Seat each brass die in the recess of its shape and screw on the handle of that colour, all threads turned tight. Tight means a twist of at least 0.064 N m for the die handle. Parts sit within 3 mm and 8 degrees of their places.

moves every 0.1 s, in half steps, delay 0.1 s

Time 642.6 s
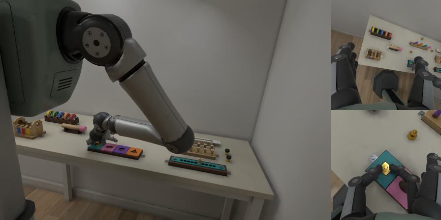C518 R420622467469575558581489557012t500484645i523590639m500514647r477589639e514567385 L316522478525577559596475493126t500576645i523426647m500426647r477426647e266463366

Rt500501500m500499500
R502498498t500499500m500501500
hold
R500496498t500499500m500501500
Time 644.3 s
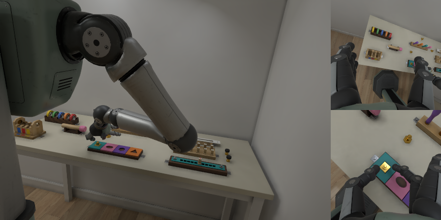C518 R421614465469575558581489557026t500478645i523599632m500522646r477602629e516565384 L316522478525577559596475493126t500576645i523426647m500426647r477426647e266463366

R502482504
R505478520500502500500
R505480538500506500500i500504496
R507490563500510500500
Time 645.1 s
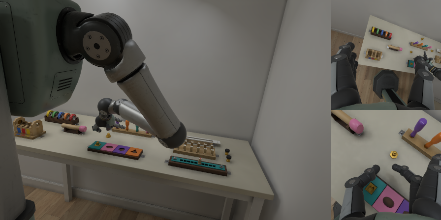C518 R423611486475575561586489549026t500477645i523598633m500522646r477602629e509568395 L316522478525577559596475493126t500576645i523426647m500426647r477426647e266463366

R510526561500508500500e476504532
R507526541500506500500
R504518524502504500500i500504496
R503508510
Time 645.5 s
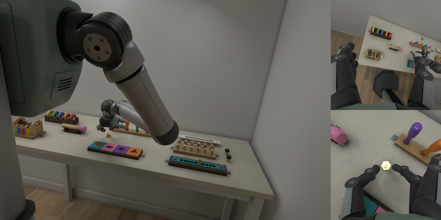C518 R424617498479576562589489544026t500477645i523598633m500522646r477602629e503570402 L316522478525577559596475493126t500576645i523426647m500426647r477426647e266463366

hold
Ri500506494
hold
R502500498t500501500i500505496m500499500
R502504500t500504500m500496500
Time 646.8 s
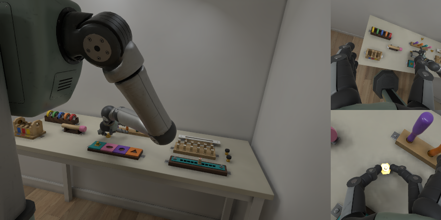C518 R424625501479575562589489544015t500482644i523601629m500516646r477601630e501570403 L316522478525577559596475493126t500576645i523426647m500426647r477426647e266463366

Rt500499501i500501499m500502502r500504496
Rr500504496
Rt500500501m500500501r500505496
R500500498t500505499i500501499m500493498r500503497
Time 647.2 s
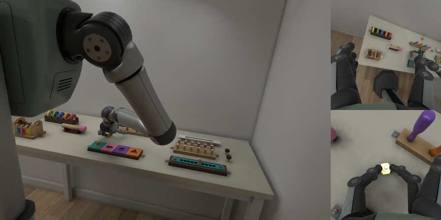C518 R424625501479575562589489544016t500482645i523600631m500516647r477598633e501570403 L316522478525577559596475493126t500576645i523426647m500426647r477426647e266463366

Rt500508498i500498502m500489496r500499501
Rt500506498i500495504m500491497r500495504
Rm500493498r500496503
Rr500497502
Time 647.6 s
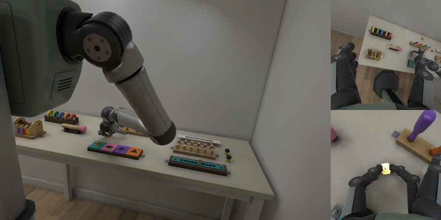C518 R423625501479575562589489544011t500485645i523597634m500514646r477596635e501570403 L316522478525577559596475493126t500576645i523426647m500426647r477426647e266463366

Ri500498502r500498501
Ri500498502r500497502
Ri500499501m500493497r500496503
R502498498
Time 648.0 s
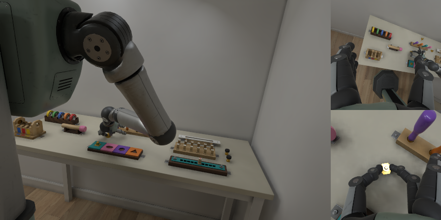C518 R423625501479575562589489544012t500485645i523594637m500514647r477592637e501570403 L316522478525577559596475493126t500576645i523426647m500426647r477426647e266463366

R504488494
R509474489500502500500t500503499m500495498r500500499e510494497
R518456471500506500500i500501499r500503498e523492486
R530446452500508500500i500502498r500502498e534492468
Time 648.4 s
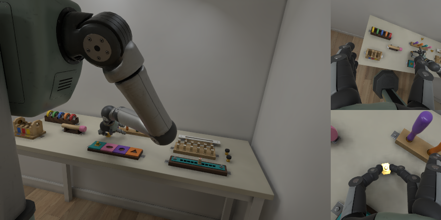C518 R424623500479575562589489543011t500485645i523593637m500514646r477589640e502570403 L316522478525577559596475493126t500576645i523426647m500426647r477426647e266463366

R543454429500510502500m500494498r500499500e548488449
R552466414500512500500i500503498m500493498r500499500e559478438
R557482408500514500500t500504498i500503498m500492497r500497502e565466437
R557494406500512500500t500505498i500502499m500491497r500496503e569454439
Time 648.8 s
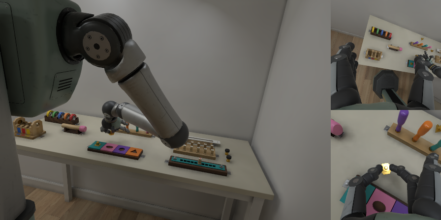C518 R433614486484575564592489537012t500485645i523591639m500514646r477589639e512567393 L316522478525577559596475493126t500576645i523426647m500426647r477426647e266464366

R559500404500512500500t500506498i500499501r500494504e568446441
R557504406500512500500i500497502m500490497r500494503
R553510412502512500500i500497502
R548512423502510500500r500496502
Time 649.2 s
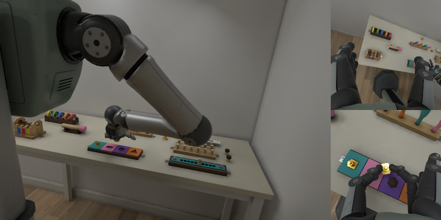C518 R445613466489576564595490528011t500485645i523592638m500514646r477584642e526556380 L316522478525577559596475493126t500576645i523426647m500426647r477426647e266463366

R538510443500508498500m500491496r500496502
R523508466
R509504485
Ri500501499r500498501
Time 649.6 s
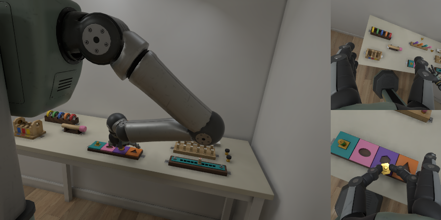C518 R453616454493576565597489523011t500485645i523587641m500513646r477580644e531551372 L316522478525577559596475493126t500576645i523426647m500426647r477426647e266463367

hold
hold
R500500504
R499502512500502500500
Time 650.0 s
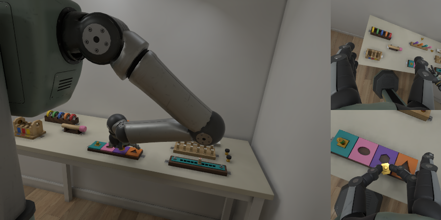C518 R453616453493576565597489523011t500485645i523584643m500513646r477578645e531551372 L316522478525577559596475493126t500576645i523426647m500426647r477426647e266463367

R496506524
R492508529
R492508527502502500500
R497508520e493508516
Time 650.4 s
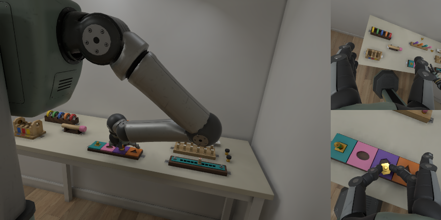C518 R452617458494576565597489522011t500485645i523584643m500513646r477578645e529553374 L316522478525577559597475493126t500576645i523426647m500426647r477426647e266463367

R497508508
R500508502i500505497m500493497
R500508498t500503499i500507495m500496499r500504498
R502508498i500509494r500507496
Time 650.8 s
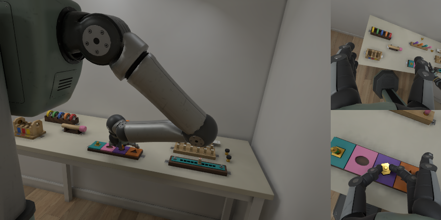C518 R452619461494575566597489521011t500485645i523584643m500513646r477578645e527555376 L316522478525577559596475493126t500576645i523426647m500426647r477426647e266463366

R500508498i500508494r500509495
R500508498m500495498r500508496
hold
R500502498i500506496r500504498
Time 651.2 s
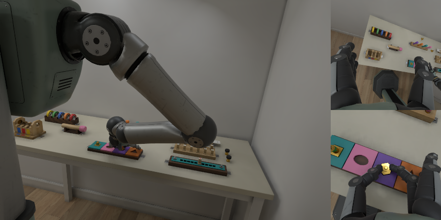C518 R452621461494575566597489521012t500485645i523590639m500514647r477586641e527555376 L316522478525577559596475493126t500576645i523426647m500426647r477426647e266463366

hold
R502502498
Rt500503499i500503498m500493497
Rt500504499i500500499m500492497r500499500
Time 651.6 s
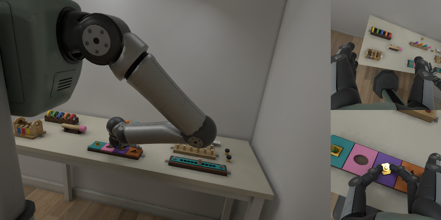C518 R451621461494575566597489521012t500485645i523594637m500514647r477590639e527555376 L316522478525577559596475493126t500576645i523426647m500426647r477426647e266463367

Rt500503499i500499500m500494498
Rt500501500i500500501m500498500
R502500498t500499500i500501500m500501500r500501500
hold
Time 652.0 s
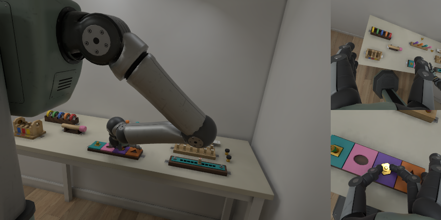C518 R451621461494575566597489521012t500485645i523594636m500515647r477589639e527555376 L316522478525577559596475493126t500576645i523426647m500426647r477426647e266463367

R502498498t500498500m500501500
Rm500501500
R500494498t500496500m500503500
R500488498t500493500i500503498m500505500r500504497
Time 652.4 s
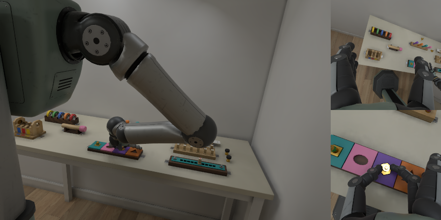C518 R452621461494575566597489521015t500484645i523594637m500516647r477590639e527555376 L316522478525577559596475493126t500576645i523426647m500426647r477426647e266463367

R500484496i500506495r500508494
R501478492r500508494
R501472490t500498500r500508493
R503472490i500504497r500506495
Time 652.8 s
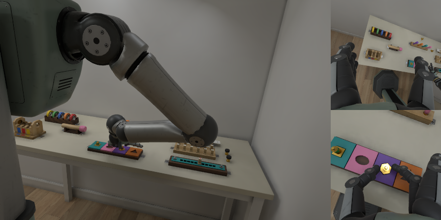C518 R452618460494575566597489521025t500478645i523597634m500521647r477596635e528554376 L316522478525577559596475493126t500576645i523426647m500426647r477426647e266463366

R503478492i500504497
R500486496i500504496
Ri500503497
R500498498i500504497
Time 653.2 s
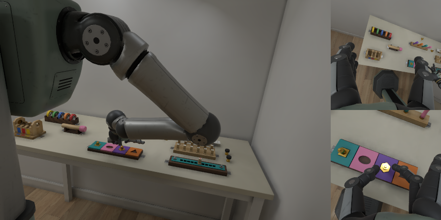C518 R452614459494575566597489521026t500477645i523600632m500521647r477602629e529553375 L316522478525577559596475493126t500576645i523426647m500426647r477426647e266463366

hold
Ri500503497
R500490500
R502476504500502500500
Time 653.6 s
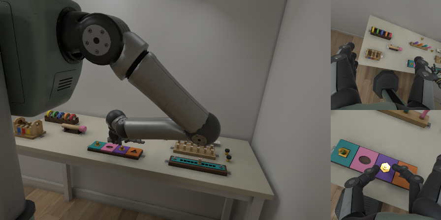C518 R452614459494575566597489521026t500477645i523602629m500521647r477602629e529553375 L316522478525577559596475493126t500576645i523426647m500426647r477426647e266463366

R505456516500508500500
R506440530500512500500e498502522
R504436550500518502500e477528512
R509436569502524500500
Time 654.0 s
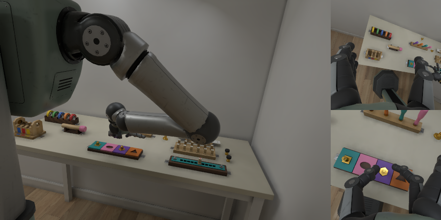C518 R453605463498575566598489516026t500477645i523603629m500521647r477602629e529553377 L316522478525577559597475493126t500576645i523426647m500426647r477426647e266463367

R516454579502526500500
R516474585500526500500
R517488595500526500500
R519492604502526498500
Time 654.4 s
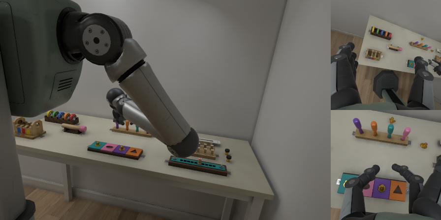C518 R455596480510575565599489498026t500477645i523603629m500521647r477602629e514568381 L316522478525577559596475493126t500576645i523426647m500426647r477426647e266463366

R521498604502526498500
R521496602502526500500
R519496600502526500500
R517498597502526500500
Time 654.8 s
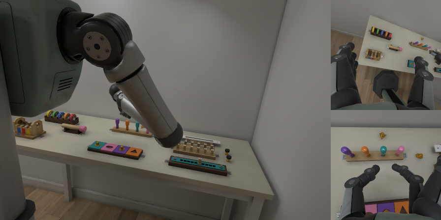C518 R459595503523575563597488479026t500477645i523603629m500521647r477602629e505569400 L316522478525577559597475493126t500576645i523426647m500426647r477426647e266463366

R517498599504526500500
R517502595502524500500
R518514588502524500500
R513532573502522500500
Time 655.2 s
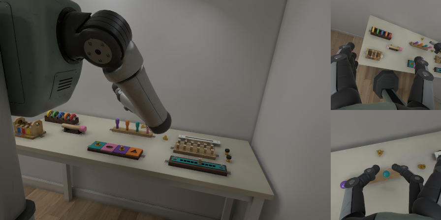C518 R463595524535574558591488460026t500477645i523603629m500521647r477602629e495565418 L316522478525577559597475493126t500576645i523426647m500426647r477426647e266463366

R512550557502520498500e458478551
R509566545502520498500e455482543
R509570537502518500500e447488536
R506566532502516502500
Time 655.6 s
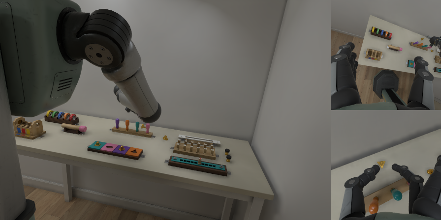C518 R465606538545573552583488446026t500477645i523603629m500521647r477602629e485561430 L316522478525577559596475493126t500576645i523426647m500426647r477426647e266463366

R504550524502512500500
R503532514502508500500
R504514504
hold
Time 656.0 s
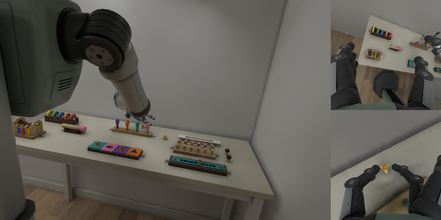C518 R466617545549573548577489438026t500477645i523603629m500521647r477602629e474558436 L316522478525577559596475493126t500576645i523426647m500426647r477426647e266463366

hold
hold
R502506498t500501500m500497499
R504512500t500504500m500495499
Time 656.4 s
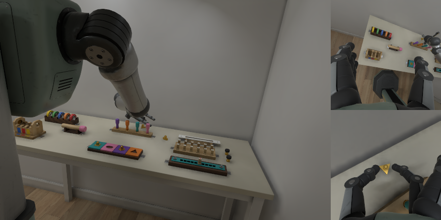C518 R466618545549573548577489438026t500477645i523603629m500521647r477602629e474559436 L316522478525577559596475493126t500576645i523426647m500426647r477426647e266463366

R508518503m500496500
R510524503500500500500t500500501m500499500
R508526501t500503499i500498502m500495498r500499501e474500504
R504522500t500501500i500500501m500499500r500500499
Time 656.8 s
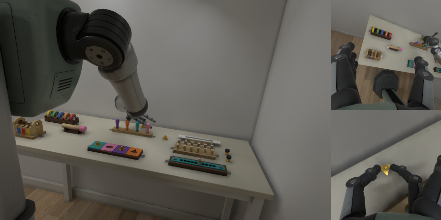C518 R467622545549573548577489438020t500480645i523603629m500517647r477602629e472559436 L316522478525577559596475493126t500576645i523426647m500426647r477426647e266463366

R500514498m500499500
R502508498t500504499i500498502m500495499r500499501
Rt500506498i500494505m500491497r500497503
Rt500499500i500501499m500501500r500504497
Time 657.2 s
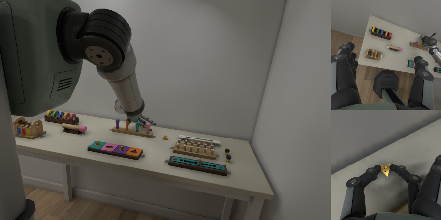C518 R468626546549573548577489438016t500481644i523601630m500515646r477599632e468559437 L316522478525577559596475493126t500576645i523426647m500426647r477426647e266463366

Rt500499501m500501501
R502500498t500503499i500501499m500496499r500502498
Rt500505498i500495504m500491497r500497503
Rt500505499i500494505m500493498r500494505
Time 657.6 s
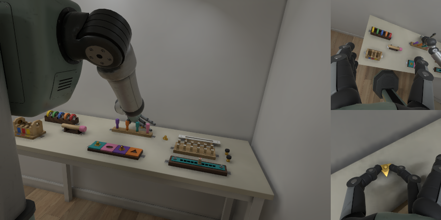C518 R468626546549573548577489438014t500482644i523601630m500514646r477600631e468559437 L316522478525577559596475493126t500576645i523426647m500426647r477426647e266463366

Ri500494505r500494505
Ri500494505r500495504
R502500496t500505499i500493505m500493498r500496503
R502498496i500496503r500497502
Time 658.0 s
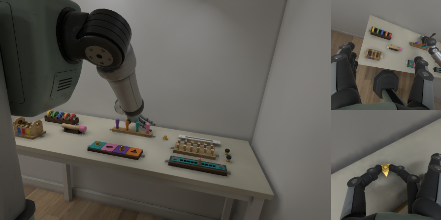C518 R468626546549573548577489438012t500483644i523594636m500513646r477594637e468559437 L316522478525577559596475493126t500576645i523426647m500426647r477426647e266463366

R502488494500498500500t500506498m500492497r500497502
R503472492500496500500i500498501
R503450480500488500500i500498501m500492497r500497502
R505430464500478500500
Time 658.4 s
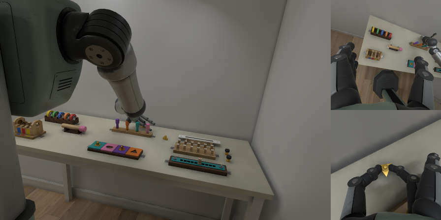C518 R468624545548573549578489439011t500483645i523590639m500512646r477590639e471560435 L316522478525577559596475493126t500576645i523426647m500426647r477426647e266463366

R508424448500470500500t500506498i500497502
R508426438500464500500i500496502
R507442426500460500500e572530413
R508462416500460500500e557536400
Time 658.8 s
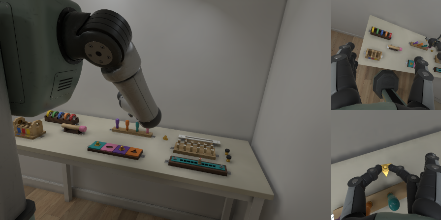C518 R468609535537573558589489457011t500483645i523587641m500512646r477588641e489565422 L316522478525577559596475493126t500576645i523426647m500426647r477426647e266463366

R509482406500460500500i500496502e538540384
R509494400500462500500e519542375
R509498398500462502500e499540370
R509500398500460502500i500497501e479536372
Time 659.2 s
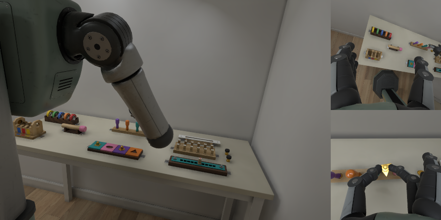C518 R470603516519573566598489484011t500483645i523582643m500512646r477588641e499574398 L316522478525577559596475493126t500576645i523426647m500426647r477426647e266463366

R509500398500460500500
R510502396500462500500e471518398
R511502399500462500500i500498501e496500415
R511502399498460500500e526482424
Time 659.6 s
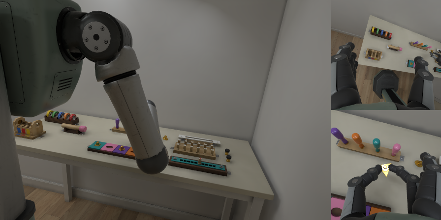C518 R471603494499572569598489513011t500483645i523579644m500512646r477588641e494579372 L316522478525577559596475493126t500576645i523426647m500426647r477426647e266463366

R509502400498460500500e545466427
R509504400498462502500e552458426
R509516406498462502500
R508528416500464502500
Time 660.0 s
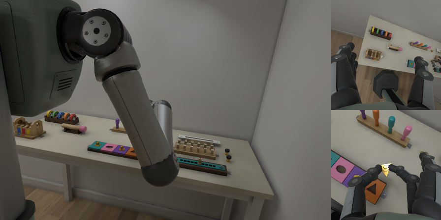C518 R473604472480573566590488541011t500483645i523578645m500512646r477588641e502573354 L316522478525577559596475493126t500576645i523426647m500426647r477426647e266463366

R507542426500468500500
R505550436500472500500
R503542454500478500500
R504530470500486500500
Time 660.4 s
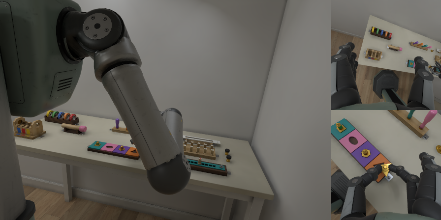C518 R474612456464573559578488562011t500483645i523578645m500512646r477588641e505566340 L316522478525577559596475493126t500576645i523426647m500426647r477426647e266463367

R503514486
R500504496498498502500
hold
R500498500500500500500
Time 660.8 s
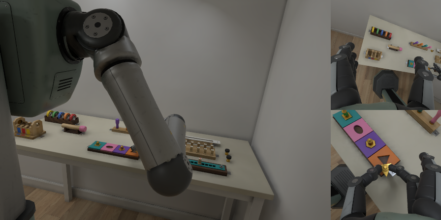C518 R474616452460573556574489567011t500483645i523578645m500512646r477588641e505565338 L316522478525577559596475493126t500576645i523426647m500426647r477426647e266463367

hold
hold
R496500502
R491504507
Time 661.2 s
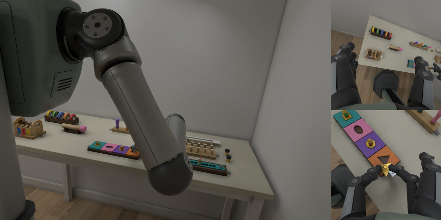C518 R474616452460573556573489567011t500483645i523578645m500512646r477588641e505565339 L316522478525577559596475493126t500576645i523426647m500426647r477426647e266463367

R485506517
R480508521500498500500
R481510519
R485510513
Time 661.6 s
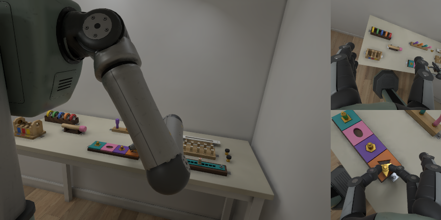C518 R471617456460573556573489567011t500483645i523578645m500512646r477588641e504567342 L316522478525577559597475493126t500576645i523426647m500426647r477426647e266463367

R491508507
R498508502
R500508498
R502508498
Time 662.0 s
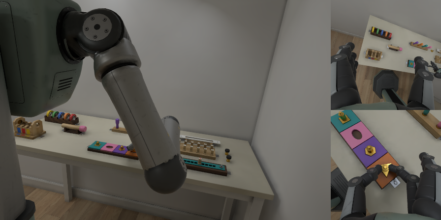C518 R469620458460573555573489568011t500483645i523578645m500512646r477588641e503569344 L316522478525577559596475493126t500576645i523426647m500426647r477426647e266463367

R502508498
R500506498
R500504498
R500504498
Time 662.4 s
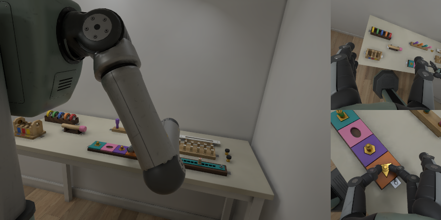C518 R469621458460573555573489568011t500483645i523578645m500512646r477588641e502569344 L316522478525577559596475493126t500576645i523426647m500426647r477426647e266463367

hold
hold
Rt500504499m500493498
R502502498t500501499m500498499
Rt500499500m500500499
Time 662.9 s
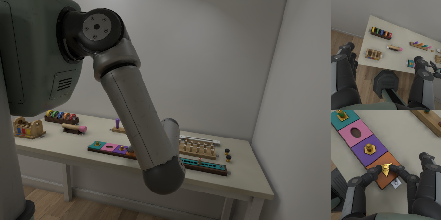C518 R469621458459573556573489568011t500484644i523578645m500513646r477588641e502569344 L316522478525577559596475493126t500576645i523426647m500426647r477426647e266463367

R502500498m500501500
R502498498t500499500
R500496498t500498500m500501500
R500490498t500496500m500502499
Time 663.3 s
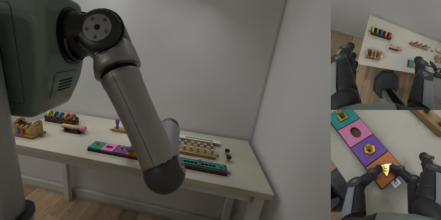C518 R469621458460573555573489568014t500483644i523578645m500515646r477588641e502569344 L316522478525577559596475493126t500576645i523426647m500426647r477426647e266463367

R502484496t500494501i500508496m500506500r500505497
R505476492i500514492r500508494
R505472492t500497501i500514492r500508494
R505474492t500499500i500513491r500508494
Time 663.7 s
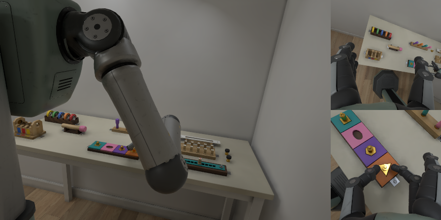C518 R470617457460573555573489568024t500478645i523587641m500520646r477592638e504568344 L316522478525577559596475493126t500576645i523426647m500426647r477426647e266463367

R505478492i500512492r500508493
R502486494i500510493
Rr500503497
Ri500503498
